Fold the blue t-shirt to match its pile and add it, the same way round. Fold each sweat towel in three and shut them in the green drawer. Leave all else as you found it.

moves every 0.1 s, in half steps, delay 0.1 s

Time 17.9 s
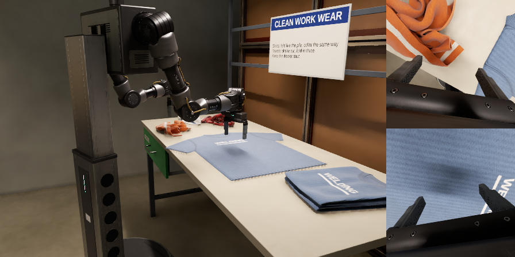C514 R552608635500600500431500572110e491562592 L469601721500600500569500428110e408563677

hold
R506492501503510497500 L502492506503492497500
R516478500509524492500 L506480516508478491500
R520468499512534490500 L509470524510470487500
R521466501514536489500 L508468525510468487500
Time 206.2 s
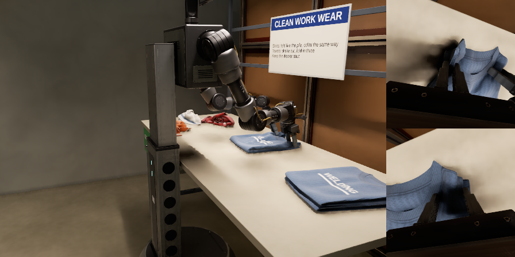C514 R632626654523597512529505404046e566577594 L621623694535589470526460412009e531573698

R498510504501500502490
R497510505501500502494
R498510507
R498510507501500502493
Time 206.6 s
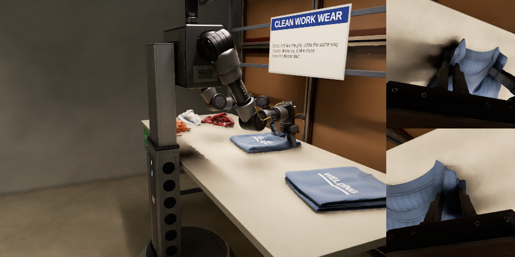C514 R632626655523597512528505404032e566576594 L621623694535589470526460412010e531573698

hold
R498510504501500502493
R497510505
R497510505500498500492
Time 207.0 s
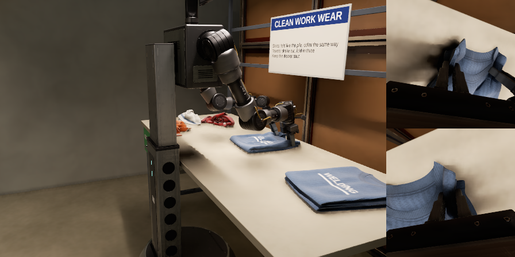C514 R632626656523597512528505404020e567576595 L621623694535589470526460412010e531573698

R498512507
R498510504500500500492
R498510504501500502492
R498510501501500502495
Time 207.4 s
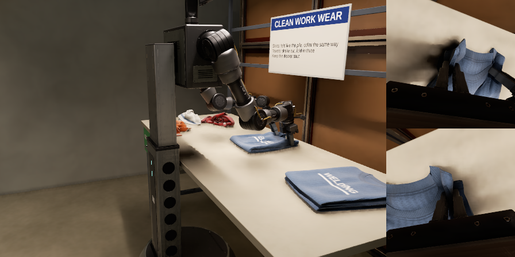C514 R632626657523596512529505404011e567576595 L621623694535589470526460412010e531572698

R500510500500500503495
R500510500498500501495
hold
hold
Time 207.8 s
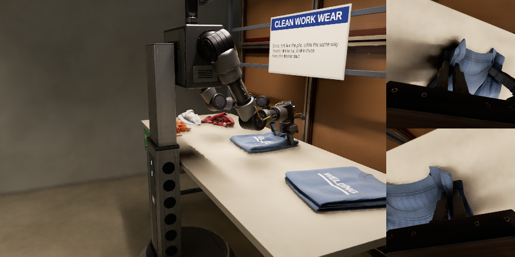C514 R631626657523597513528506404010e567576596 L621623694535589470526460412010e531573698

hold
hold
R497500500504500499500 L501494502503498497500
R497490500509500498500 L498486501507498496500
R499480498510500497500 L497480500507498496500
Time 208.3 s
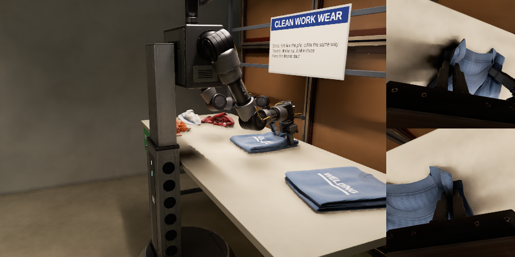C514 R631626657523596514528507404010e566576595 L621623695535589471526460412010e531573697

R497474497510500497500 L499476498509498495500
R499472498510500497500 L497478500509498495500
R499474498509500495500 L497480500509498495500
R499474498509502495500 L498478501507498496500
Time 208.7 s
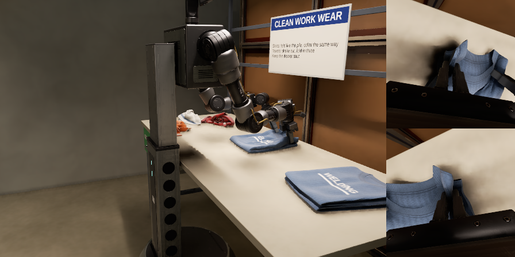C514 R631622657525595520528513405009e562578595 L621619694538589476527465410010e528575696

R499474498510502497500 L497478500507498496500
R499472498510500497500 L499480498509498495500
R499472498510500497500 L499480498510498497500
R499474498510502497500 L498478501510498497500
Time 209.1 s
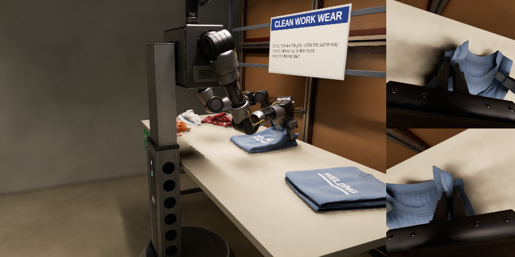C514 R631616657528592527528519406009e558580596 L620614694542589483527470408010e526576695

R499476498510502497500 L498480501507498496500
R499484498 L498488501505498496500
R499494498
hold
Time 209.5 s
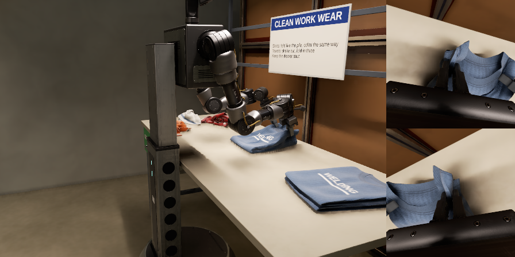C514 R630611656530589533527525407009e554581598 L620610694544589489528474407010e524577696

hold
hold
hold
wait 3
R500494500 L500494500
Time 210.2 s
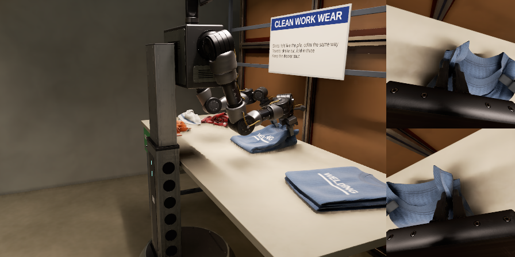C514 R630611656530590533527525407009e554581598 L620610694544589489528475407010e524577696

R500480500e496482501 L500480500e502480499
R500464500e497464500 L500462500e501462502
R500450500e498454501 L498450501e502452499
R499448498e498456507 L497448500e503454495
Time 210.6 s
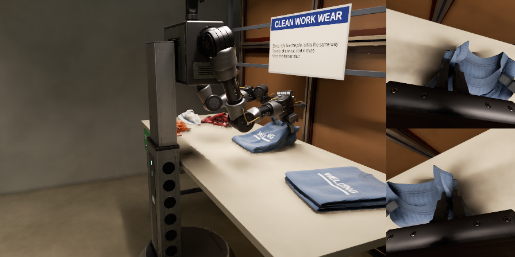C514 R631606656530590533527525407009e553577599 L620604694544589489528475407010e524573696

R499450498e498456507 L499450498e503456495
R500456500e500458500 L500456500e502456499
R500464500e501458494 L500464503e498458504
R500478500e501466489 L498478501e496466511
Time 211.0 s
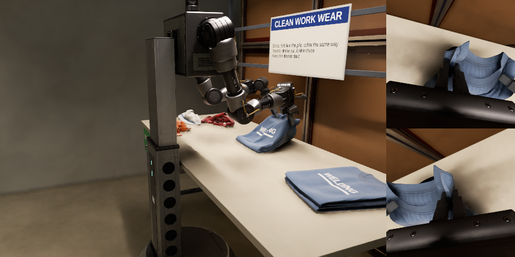C514 R630596656530590533527525407009e553568599 L620594694544589489528474407010e525564695

Re501484492
hold
hold
hold
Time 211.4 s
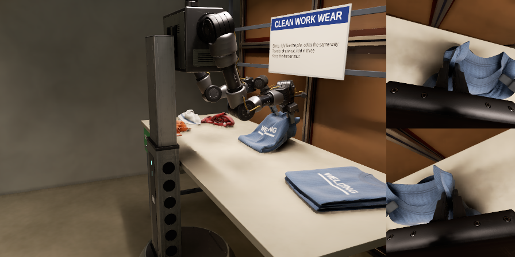C514 R630594656531590533527524407009e553563598 L620593694544589489528475407010e524560697

hold
R497478500502500493500 L499480498502500496500
R496458498504502489500 L497460500505498491500
R495450497503502487500 L494452499507496489500
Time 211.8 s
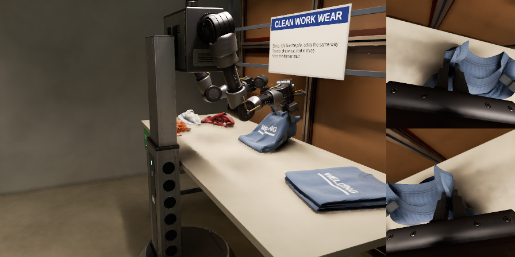C514 R630593656532589533528525407009e553564598 L620592694545589489527475407010e524560696

R493450498503502487500 L494452499505496488500
R494452499503504487500 L496452498505498488500
R497452500503504487500 L497454500505498488500
R499452498503502487500 L497454500505496488500
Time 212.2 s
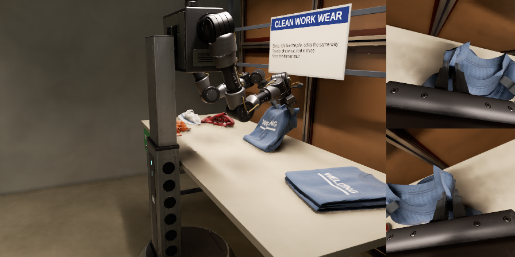C514 R629581656542584534528524407009e552565595 L619580694554584494527476407009e521561695

R497450500504502486500 L496454498505496488500
R494450499503504485500 L496452498505498488500
R495450497501504486500 L494452499505498488500
R496450498503502487500 L497452500505496488500
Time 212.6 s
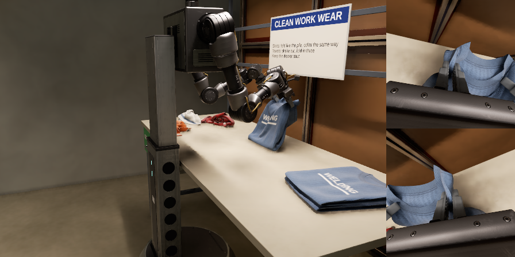C514 R628571656552579534528522407009e554565591 L618571694561579499527477407009e520562696

R497452500503502487500 L497452500507496489500
R496452501503502487500 L496452501507498489500
R496452498504502489500 L496452501504498489500
R496448498504502489500 L496450498504498489500
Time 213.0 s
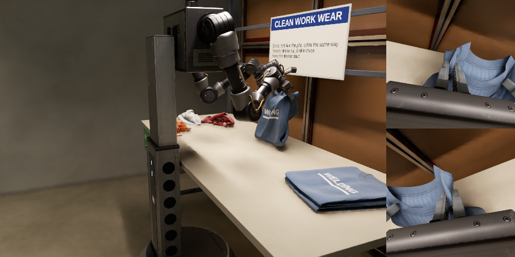C514 R628561655559573535528522407009e558564587 L617561694567574503528479406009e519562698

R496448498501502489500 L496448498504498489500
R496450498501502489500 L496450498504498489500
R497452500502502490500 L497450500504496489500
R496450501502502490500 L497450500505496491500e515492503
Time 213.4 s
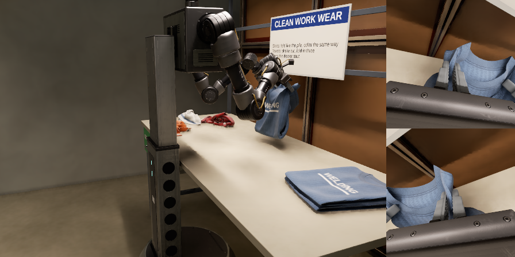C514 R627550655565567535528521406009e562563587 L617550693573568506527479406009e521561699

R494450499502502490500 L496450501505498491500
R496450498503502487500 L496450498504498489500
R496448498503502487500 L496450498504498489500
R496450498502502490500 L496450498505498491500
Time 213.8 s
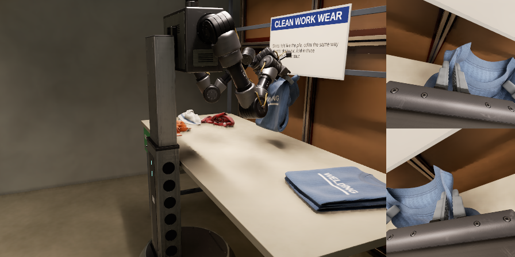C514 R626540655571561535529520406009e565561589 L616540693578562510528480406009e524560699

R497454500502502490500 L496452501505498491500
R497470500 L496470501
R499488498500502497500 L498488501
hold
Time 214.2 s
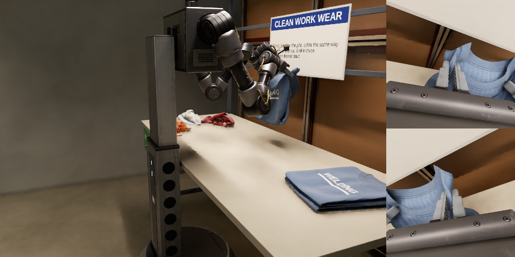C514 R625532655575557535529520406009e569559591 L615532693581558512528481406009e526558700

hold
hold
R498500501
hold
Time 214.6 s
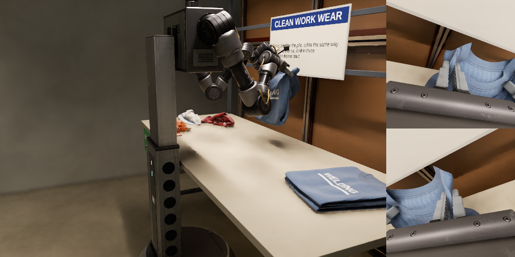C514 R626532654575557534528520406009e569559591 L615532693581558512528481406009e527558699

L497498500
hold
hold
hold
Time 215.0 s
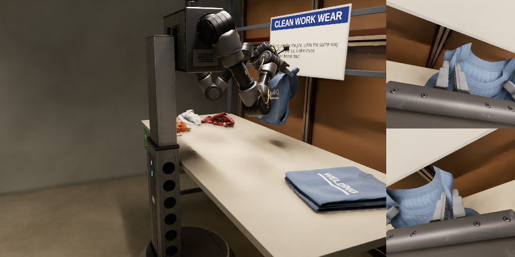C514 R625532655575557534528520406009e569559591 L615532693581558512528481406009e526558699

hold
hold
B499500502
B493500512
B482500529
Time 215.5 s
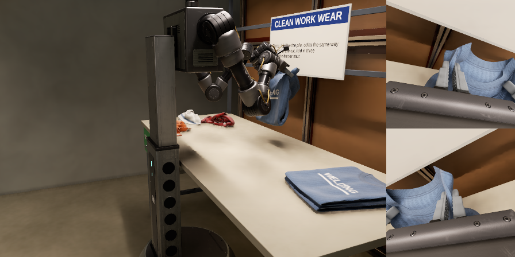C514 R625532655575557535528520406009e569559591 L615532693581558512528481406009e526558699

R493496501 L494496502 B472499547
R487492503 L487494503500498497500 B465498558
L486494501 B463498561
B467498554
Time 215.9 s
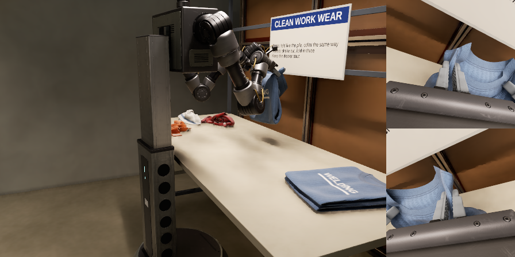C514 R608532670569557545541520411009e564558597 L593532706578557524542481411009e508558700

R505502496500498500500 B474499542
B485500522
B495500509
R509504498 L508502501 B499500509
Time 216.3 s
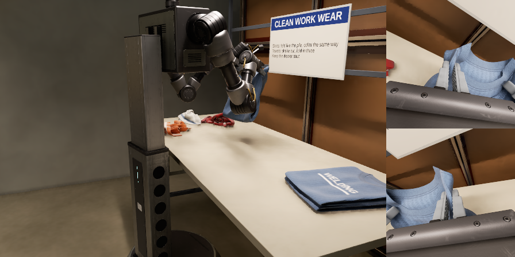C514 R594531678564556552551520416009e557558602 L574531713576557532550480416009e488558698

L505502503 B499500518
R495498504 B497500529
L491498502 B495500539
B494500547
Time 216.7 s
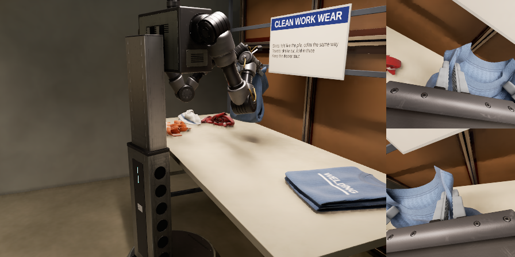C514 R591532686560557556556520420009e557559606 L569532719573557537556481419009e484558699

R497500500 L496498501 B493499555
B492499562
B492499568
B492499573
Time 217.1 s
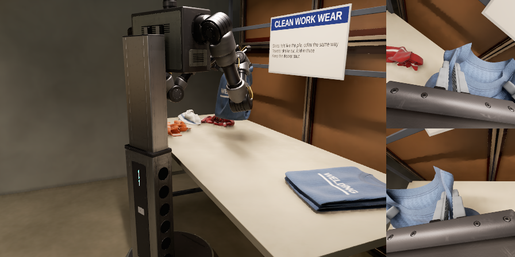C514 R575532704550557566569520430009e555559619 L548532733566557549569481430009e468558698

R496498501 L496498501 B491499577
B490499580
B490499581
B490499582
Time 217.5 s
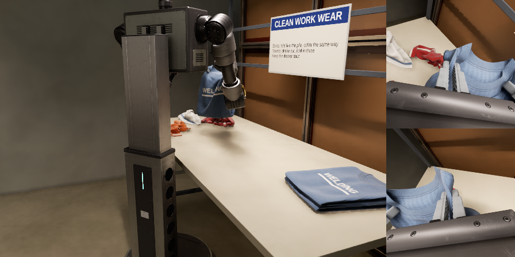C514 R549532724533557575583520448009e550558637 L515532746553557563583481448009e447558694

B490499581
L499500498 B490499579
B491499574
B491499570
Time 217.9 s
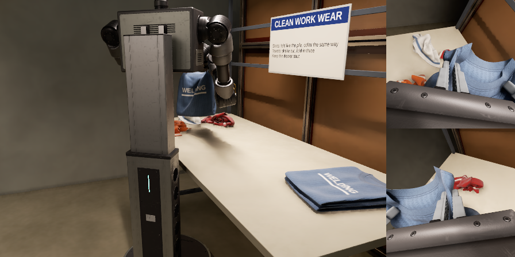C514 R518532738515557581593520469009e540558653 L480532751536557573593481469009e426558684

B492499564
B493499558
B494499550
R503500500 L503500500 B495499542
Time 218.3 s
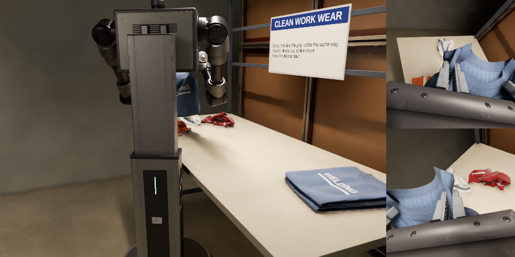C514 R492532743499557582597520487009e529558665 L453532749522557579597481487009e412558672

B496500532
B497500523
R503500497 L503498500 B499500513
R504500499 B499500505
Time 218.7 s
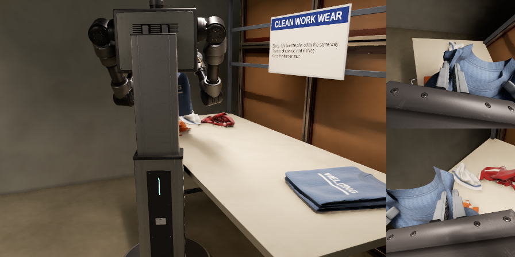C514 R480532744492557582598520496009e523558669 L440532746515557581598481496009e405558665

B494500501
B485500500
B476500499
B467500498
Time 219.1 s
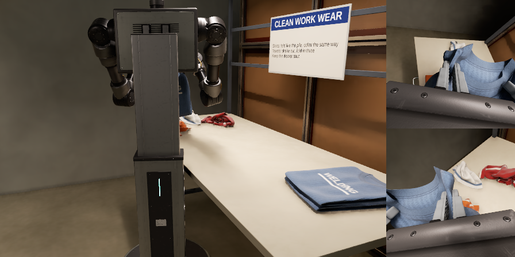C514 R479533741491557582598520497009e522559667 L440532743514558580598481497009e404558662

B459500497
B452500497
L502498496500500500500 B446500498
B440500499
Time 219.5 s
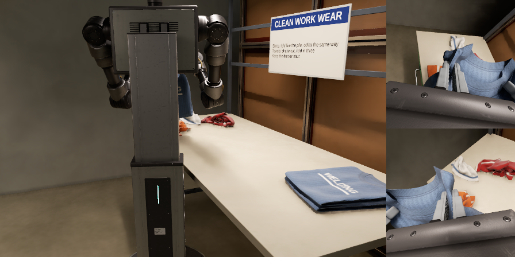C514 R480532724491557582598520496009e523559650 L440532727514557581598481496009e405558645

B436500499
B432500499
B429500499
B429500499
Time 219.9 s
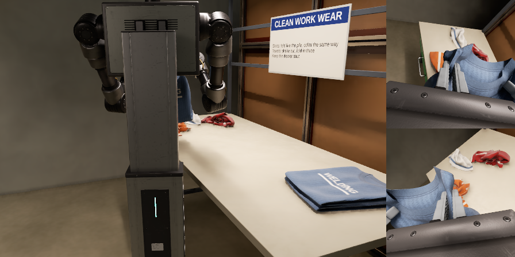C514 R482532697492557582598520496009e524559623 L442532700515557581598481496009e406558618

B430500499
B431500500
B434500500
L498500501 B438500500
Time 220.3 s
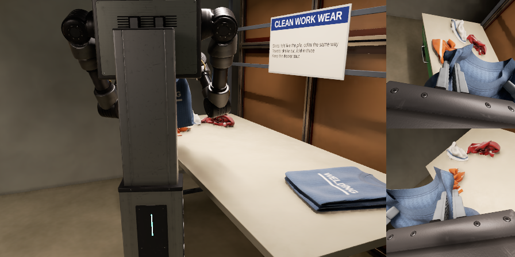C514 R483532663492557582598520496009e525559592 L443532665515557581598481496009e408558588

B441500500
B447500500
B454500500
B462500499
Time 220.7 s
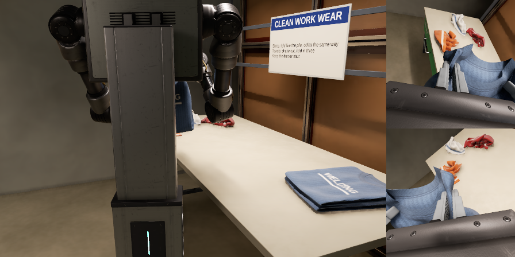C514 R484532641492557582598520496009e526559567 L444532644515557581598481496009e408558563

B470500500
B480500500
B488500500
hold
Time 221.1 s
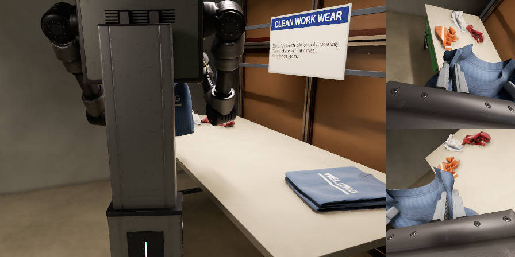C514 R484532627492556582598520496009e526559554 L445531629515557581598481495009e409558549

hold
hold
R500500500
hold
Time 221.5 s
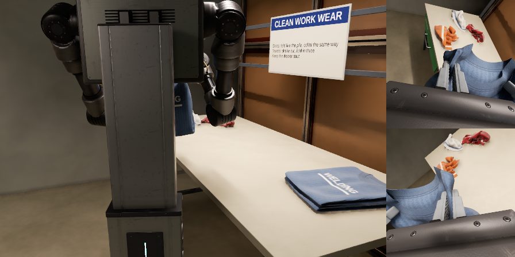C514 R485532627492557582598520496009e526559552 L445532630515557580598481495009e409558548

hold
hold
hold
hold
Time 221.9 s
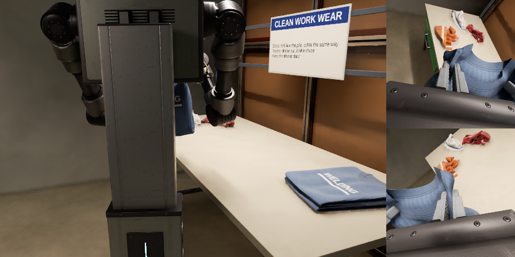C514 R484532627492557582598520496009e526559553 L445532629515557581598481495009e409558548

hold
hold
hold
hold
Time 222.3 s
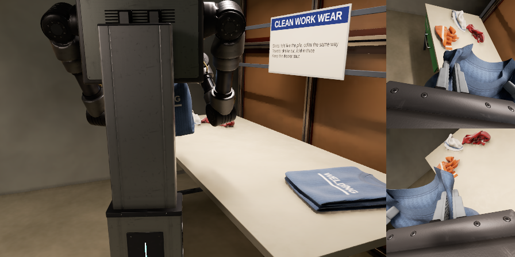C514 R484532627492557582598520496009e526559553 L445532630515557581598481495009e409558548

hold
hold
hold
hold
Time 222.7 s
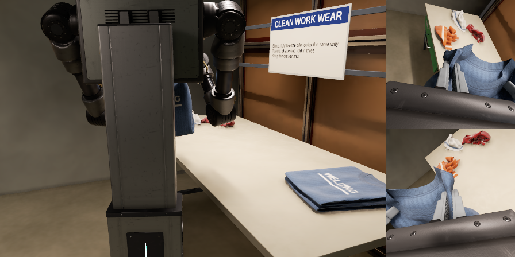C514 R484532627492557582598520496009e526559553 L445532630515557581598481495009e409558548

hold
hold
hold
hold
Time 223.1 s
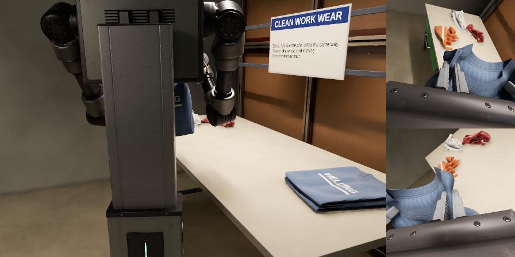C514 R484532627492557582598520496009e526559553 L445532630515557581598481495009e409558548

hold
hold
hold
hold
hold
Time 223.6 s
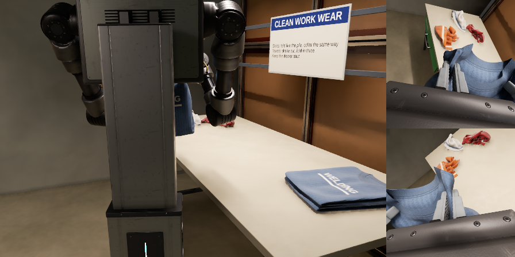C514 R484532627492557582598520496009e526559553 L445532630515557581598481495009e409558548

hold
hold
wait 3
B495500500
B486500500
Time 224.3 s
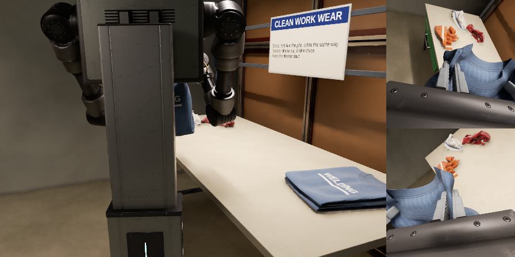C514 R484532627492557582598520496009e526559553 L445532630515557581598481495009e409558548

B478500499
B480500499
B491500498
B499500494
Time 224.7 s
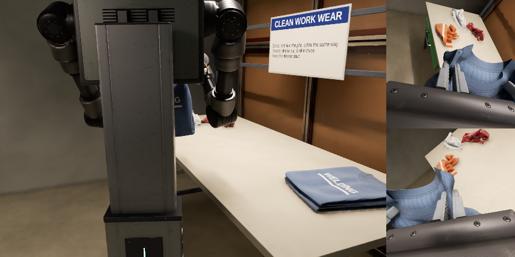C514 R485532619492557582598520496009e526559545 L445532622515557581598480495009e409558541

B500500488
B500500480
L503498497 B500500471
R504492486 B499500463
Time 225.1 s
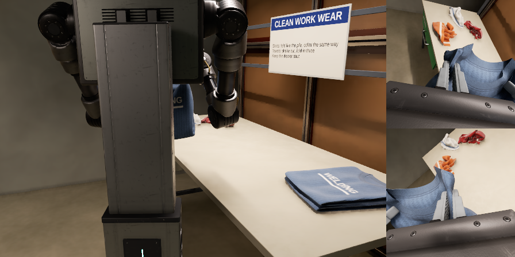C514 R489533620495557582598520492009e529559543 L449533624518558580598480492009e411558542

B498500457
B498500450
B498500445
R501502504 L501502504 B498500438
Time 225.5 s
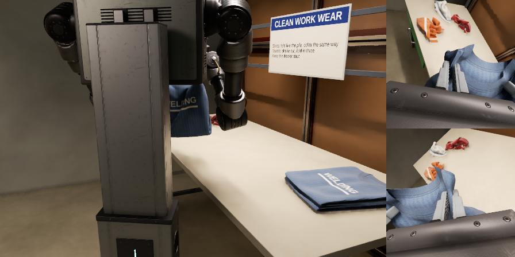C514 R504531613503556582596520483009e536559533 L465531622526557578596481482009e419558548

B498500434
B498500429
B498500425
R500500497500502500500 L502498499500502500500 B497500421
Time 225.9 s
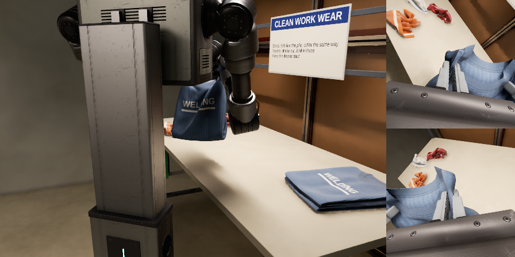C514 R532532601521557580591520463009e545559517 L496532618542557570590481462008e434558555

R500500500 B497500418
R502498499 B497500417
B497500416
B497500415
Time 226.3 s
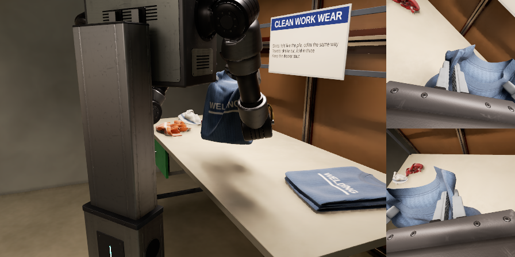C514 R556532583537557574580520444009e552559495 L525532607556557559580480443008e453558558

R499498498500502500500 B497500415
B497500416
B498500417
R499500498 B498500421
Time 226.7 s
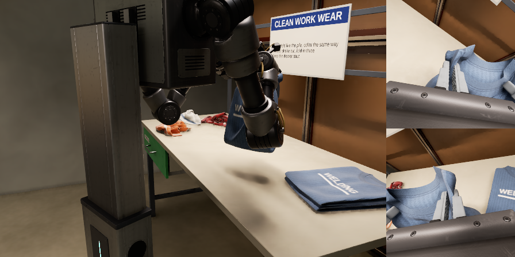C514 R582532551557557560561520423009e553559471 L558532583571557541561480423008e473558557

B497500424
B497500428
B498500431
B498500436
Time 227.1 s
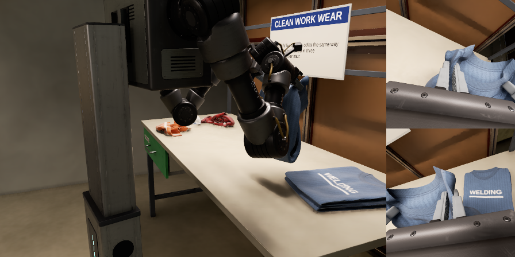C514 R595532522569557546542520412009e549559450 L579532558578557524542480411008e491558552

L500500503 B498500441
B498500448
L498500501 B498500456
R498498501 B499500462
